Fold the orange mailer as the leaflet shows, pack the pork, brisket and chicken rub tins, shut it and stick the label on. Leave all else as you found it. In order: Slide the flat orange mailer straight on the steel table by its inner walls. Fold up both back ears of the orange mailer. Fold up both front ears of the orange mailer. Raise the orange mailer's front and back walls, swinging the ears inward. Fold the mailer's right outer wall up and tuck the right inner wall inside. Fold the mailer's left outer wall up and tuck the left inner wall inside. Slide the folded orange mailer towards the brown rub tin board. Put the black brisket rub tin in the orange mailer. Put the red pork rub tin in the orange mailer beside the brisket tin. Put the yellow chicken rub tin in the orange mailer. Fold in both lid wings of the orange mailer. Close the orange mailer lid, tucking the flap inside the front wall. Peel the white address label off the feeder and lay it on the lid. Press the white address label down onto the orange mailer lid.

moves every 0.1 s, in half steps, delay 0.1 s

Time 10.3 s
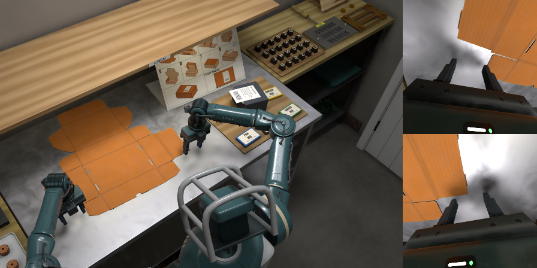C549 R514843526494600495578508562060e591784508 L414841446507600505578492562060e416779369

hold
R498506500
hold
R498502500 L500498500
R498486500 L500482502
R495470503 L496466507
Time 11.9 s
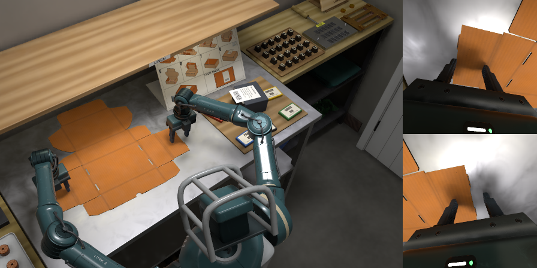C549 R501844541495600496581507558059e571786510 L396842468506600504582493557060e421786397

hold
hold
R500494500 L500496500
R498484498 L498486500
R489484493 L486486497500500500500
R482494490 L477496493
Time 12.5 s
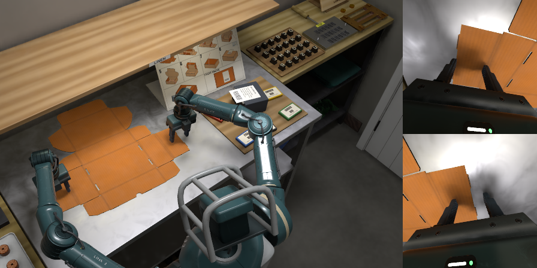C549 R501842541494600496582507557060e571785510 L396841468506600504582493557060e421785397

R485512493 L481514494
R494522499 L493522496
R500516500 L500516500
hold
hold
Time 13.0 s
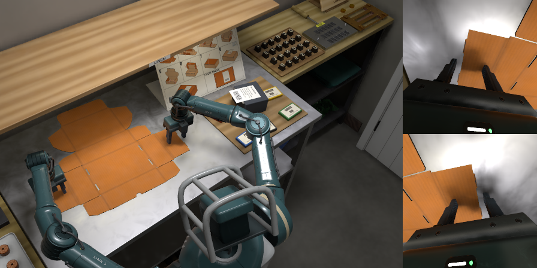C549 R498844540494600496582507557059e569786510 L393842467505600504582493557060e421787397

R488504491 L512504509
R475504484 L523502517
R477500485498500500500 L521500517
R492498490 L513496505
R509496477500498502500 L529494482e493476468
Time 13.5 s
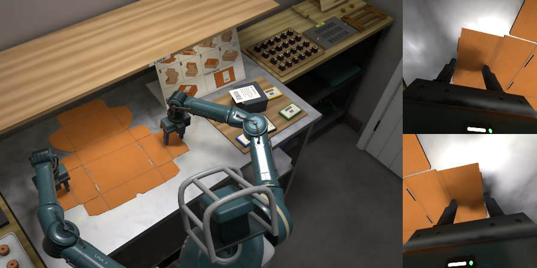C549 R495844538495600497582506557061e567786509 L395842469505600503582494557061e422787398

R524494465499494504500 L550492460502496498500
R530492458e547488500 L560492450503494497500
R531494456498494502500e544486498 L559494450501496496500
R531496456498494502500e546490496 L560496450501496496500
R531496456497494503500e546494496 L560496450503496497500
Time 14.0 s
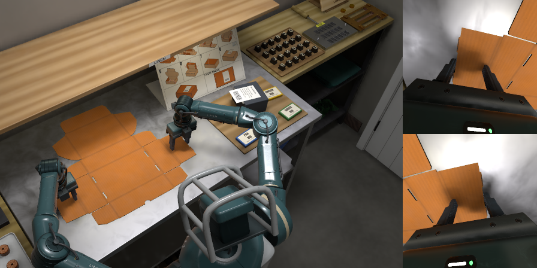C549 R502843531496600497580506559061e577783509 L405842458504600504580494560061e418780383

R531496456497494503500 L560496450503496497500
R528494457498494502500 L558494454501496496500
R515486471497496503500 L541486474501496494500
R498476483494498507500 L521476497504498493500
R485460484492498510500 L518458512508500490500
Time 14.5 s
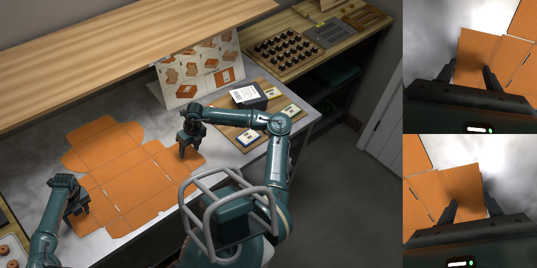C549 R511841522495600497578506563061e587782508 L418840445504600504577494563061e417778369

R478446479489498512500 L524446520511500486500e507484497
R469444473489498514500 L531444525511502486500
R462452469489500514500 L538452531511502486500
R457460464487500513500 L543460536511500486500
R462472467489498512500 L538470531511500486500
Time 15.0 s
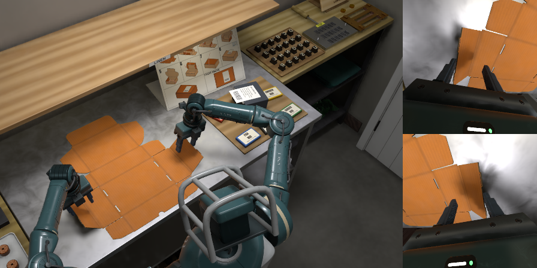C549 R506828517487599490577517562060e587779507 L423827449513599511576483562060e419774369

R498490498 L500488500
R538506531e535510500 L458504468502500498500
R557512548503500497500 L443514452495500505500
R548514550508500490500 L443516461492500510500
R499508559508500490500 L442508512492500510500e505492532
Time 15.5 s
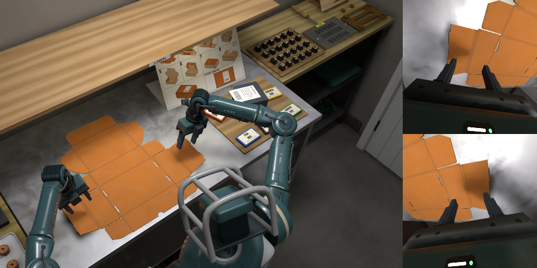C549 R509826520483598486575522562060e591780507 L420824447517598514576478562060e417776365

R450500569506502493500 L440500564494500507500e512488585
R424500571503500495500 L445502590495500505500e516498610
R416504561503500495500 L457506593497500505500
R416520520505500495500 L497520587497500505500
R416540481507500495500 L535540580497500505500
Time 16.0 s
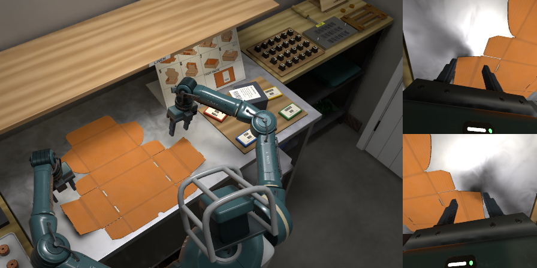C549 R498827537490599491577514563060e570780508 L405826461511599508577486563060e421776385

R426558463507500497500 L551558567497500505500
R441568462505500497500e454516494 L548568552497500505500
R466558476503500497500e470512495 L530558529499500506500
R486542489 L514542511499500504500
R497522497 L504520501
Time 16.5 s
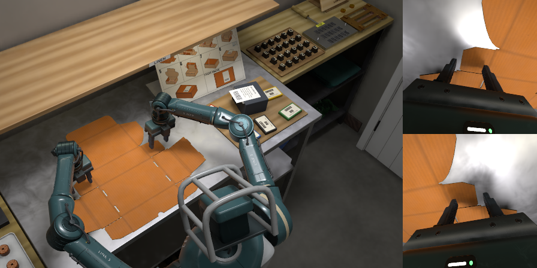C549 R480842530494600495577507563060e554784506 L415840477506600505577492563060e425782401

L502506500
R500506500500500500500
hold
R498506498 L502504502
R489504487 L509504506
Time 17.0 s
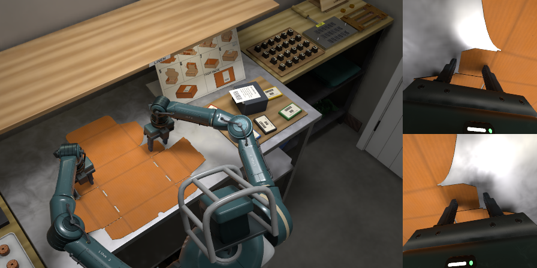C549 R480844530495600496577507563059e554785506 L416842477505600504577494563060e425782401

R479504475498502500500 L516502512500502498500
R479500477 L516500512
R489496487 L508496508
R489484487497500505500 L510484508503500497500
R489468487494498509500 L514468509506500493500
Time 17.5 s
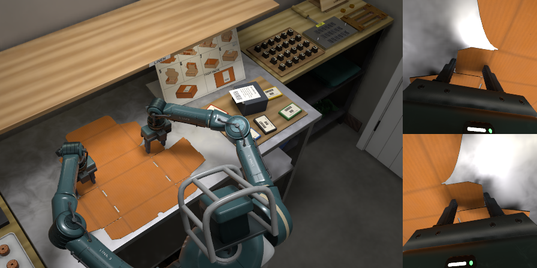C549 R478844528496600497578505562061e551785505 L417842478504600503578495563061e426782403

R483454484491498512500 L519454515510502490500e505482497
R476448478489498514500 L524448520511502486500
R468448470486498515500 L533448526512500484500
R469462473487498513500 L532462524512500484500
R500496498489498512500 L500496498511502488500
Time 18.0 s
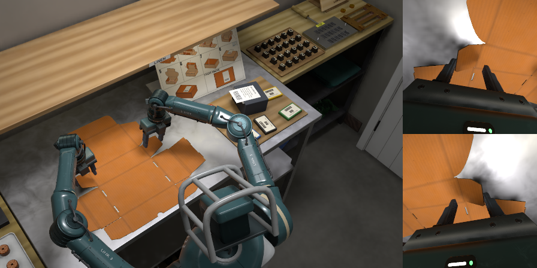C549 R475832525489599491577514562061e552782504 L420830481511599509577486563061e428779403

R533532526492500510500 L465532472508502490500
R531554525492500508500 L467552474506500491500
R510554508494500509500 L492554492506500491500
R490538492494500507500e505514505 L512538509506500493500
R477510483495500505500 L522510519505500495500e503502507
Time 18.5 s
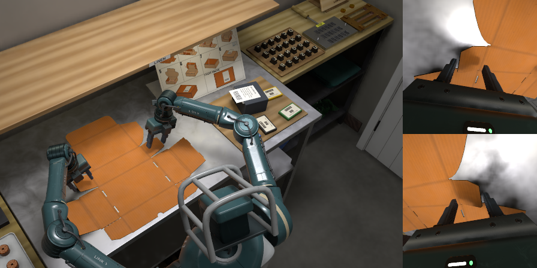C549 R478839527480597484575525561060e559787508 L417838478520597516576475560060e422784396

R474476478494500509500 L526476522506500493500e508492510
R471456475489500514500 L529456525511500486500e505490505
R467454472486500515500 L533454526514500483500
R467454472486500517500 L533454526514500483500
R467462472483500521500 L533462528517500479500
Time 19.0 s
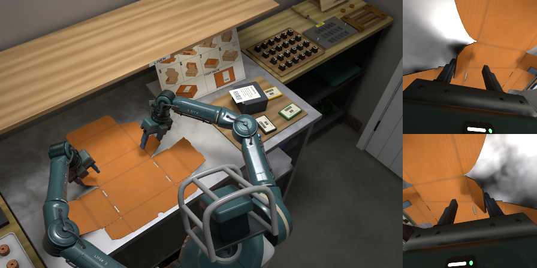C549 R471833522471593477573537558060e558786508 L423832483529593523572463558060e422783397

R467476474480500524495 L533478528520500476495
R467492474480500524500 L531494527520500476500
R469506475483500521493 L531504525517500479492
R470518477486500517500 L532518524514500483500
R472530477488500516500 L530530523512500484500
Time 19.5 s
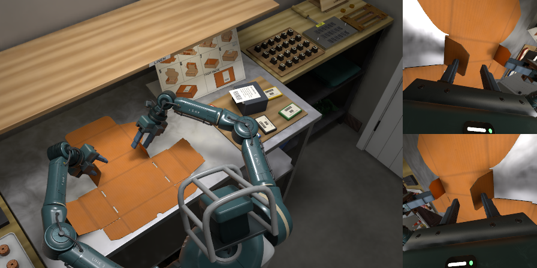C549 R462828515453580462563560550050e559791509 L432827491547580538563440550050e420788397

R478540481 L522538519
R483542486 L515540514503500497500
R490534492 L510534508
R497518497500500498504 L503518503500500502505
R503490503507500489500 L497490497491500512500
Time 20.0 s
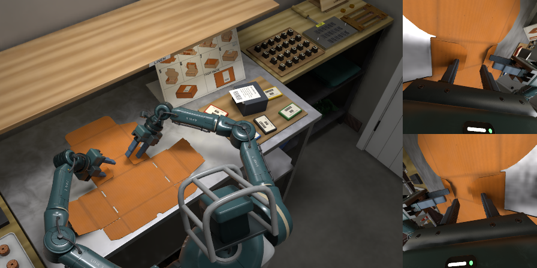C549 R457837510448575459558567547050e558798510 L438835495553574542558433546049e419795398

R512464511515500479508 L488462491481500520510e523448515
R528448523520500474500 L472450477478498526500e526438514
R542454534523500472500 L458456466477500528500e525444508
R555476545523500472500 L445476455477500528500e515460499
R565488548523500472500 L442488446477500528500e507470487
